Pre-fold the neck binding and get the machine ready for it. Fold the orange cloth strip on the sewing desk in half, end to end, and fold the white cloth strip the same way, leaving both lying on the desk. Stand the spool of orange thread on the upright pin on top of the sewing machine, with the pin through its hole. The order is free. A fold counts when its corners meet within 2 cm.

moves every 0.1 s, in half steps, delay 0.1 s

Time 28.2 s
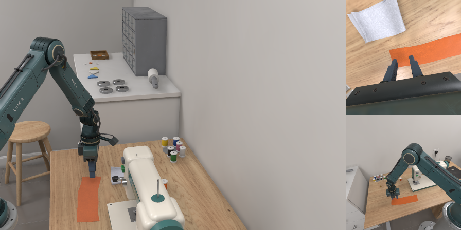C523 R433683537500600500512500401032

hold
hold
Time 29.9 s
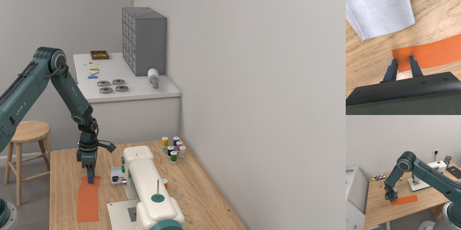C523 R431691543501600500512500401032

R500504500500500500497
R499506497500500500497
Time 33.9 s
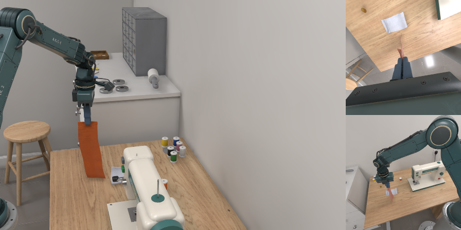C523 R431632542500600500512500401002

R510558421
R511580415
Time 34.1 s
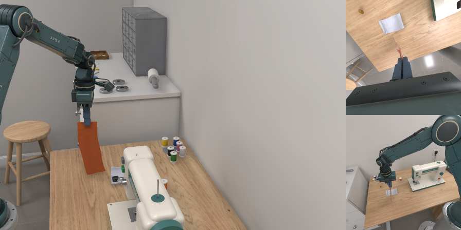C523 R432633537500600499512500401002

R510592412
R509596414
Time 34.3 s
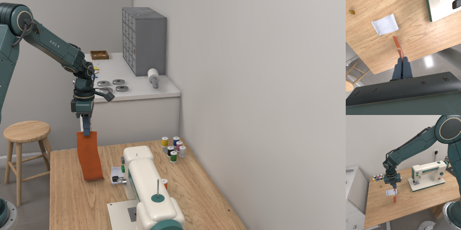C523 R433640529500600499512499401002

R508596415
R509594418
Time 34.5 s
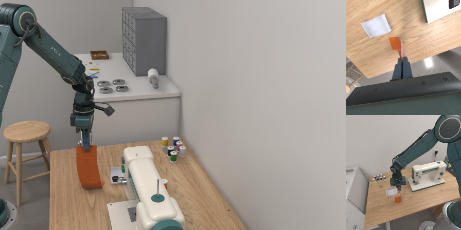C523 R434649521500600500512500401002

R508586431
R505574457
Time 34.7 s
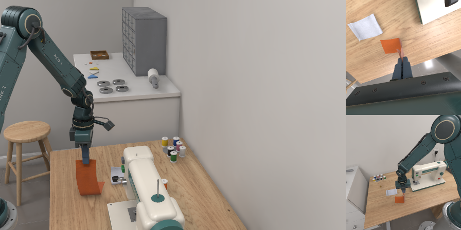C523 R435660511500600499512500401002

R498556503
R494542547
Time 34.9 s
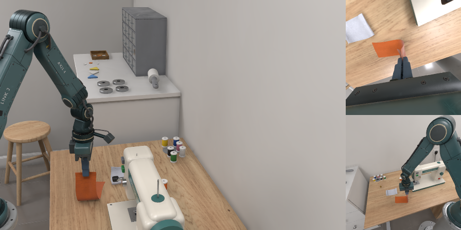C523 R435665508500600499512500401002

R490542584
R488554596
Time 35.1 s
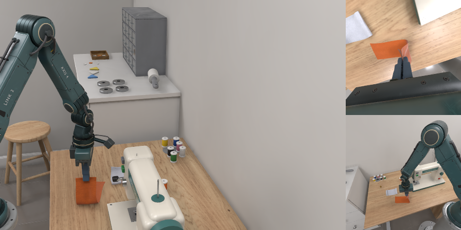C523 R435671513500600499512499401002

R490560584
R493554562
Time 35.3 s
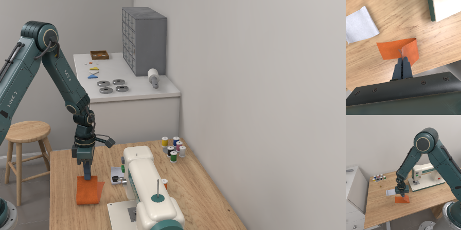C523 R433676522500600499512499401002

R496534532
R497514514
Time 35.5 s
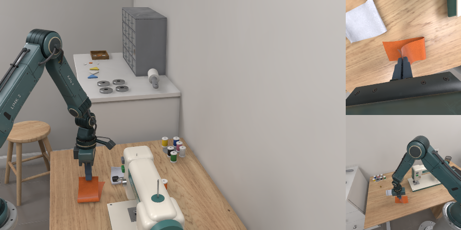C523 R433680526500600499512499401002

hold
R500500500
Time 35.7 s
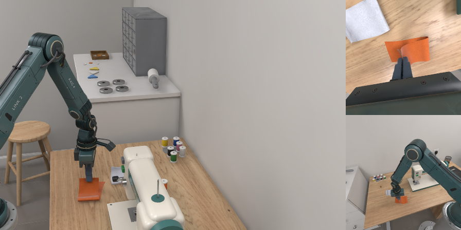C523 R433682528500600499512499401002

hold
hold
R506510515
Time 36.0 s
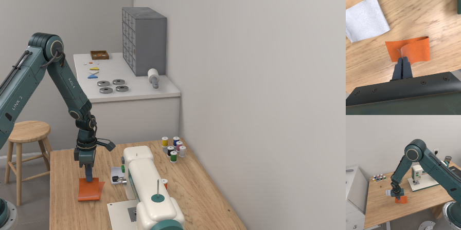C523 R433682528500600499512499401002

R511520529500502500500
R513530535
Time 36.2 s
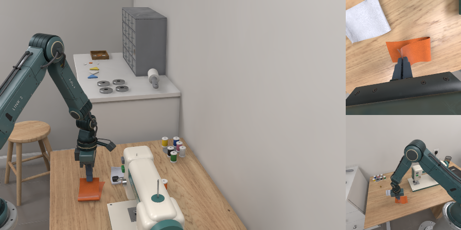C523 R433683530500600499512499401002

R512532527
R507532513503500499500
